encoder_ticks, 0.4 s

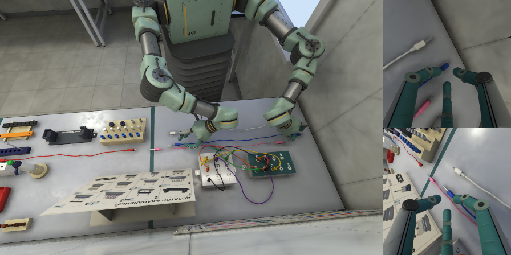R joints 88 9 -116 78 138 -139 42, 501 -192 61, -12 -70 -71, 12 70 -71, 28, tips 0 -22 147, 19 11 147, -19 11 147. L joints 82 24 -105 74 100 -126 -2, 602 319 53, 13 69 -71, 13 70 71, 28, tips 0 22 146, 19 -11 146, -19 -11 147. Torso joints 349. Base. Camera 802 -242 777, -44 12 -89, 28 96 0
3055,2156,728,2940,3621,470,2523,28,0,-22,147,19,11,147,-19,11,147,2983,2324,848,2894,3181,611,2028,28,0,22,146,19,-11,146,-19,-11,147,349,0,0,2048

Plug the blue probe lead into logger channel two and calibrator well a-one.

3043,2161,730,2941,3605,477,2522,28,0,-22,147,19,11,146,-19,11,147,2984,2324,848,2894,3181,611,2028,28,0,22,146,19,-11,147,-20,-12,147,350,0,0,2048
